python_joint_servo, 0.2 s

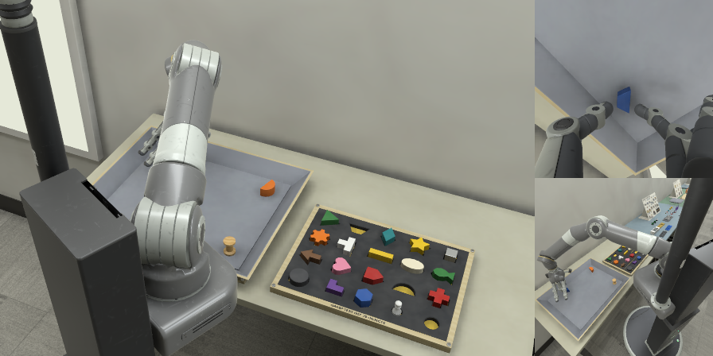R joints -43 67 19 60 -37 66 -121, 483 569 875, -3 1 -100, -97 26 3, 35, tips 0 -30 176, 30 125 157, 0 28 178, -30 122 159. Torso joints 840. Base. Camera -369 -734 2042, 52 57 -64, 75 -66 2
arm.servo_j([-0.752, 1.174, 0.335, 1.043, -0.650, 1.158, -2.120])
arm.gripper.move(0.035)
arm.move_thumb(0.000, -0.030, 0.176)
arm.move_index(0.030, 0.125, 0.157)
arm.move_middle(0.000, 0.028, 0.178)
arm.move_ring(-0.030, 0.122, 0.159)
torso.move(0.840)
base.move(0.000, 0.000, 0.000)

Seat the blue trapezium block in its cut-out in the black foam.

arm.servo_j([-0.753, 1.175, 0.335, 1.041, -0.650, 1.160, -2.122])
arm.gripper.move(0.036)
arm.move_thumb(0.000, -0.031, 0.176)
arm.move_middle(0.000, 0.029, 0.178)
arm.move_ring(-0.030, 0.126, 0.156)
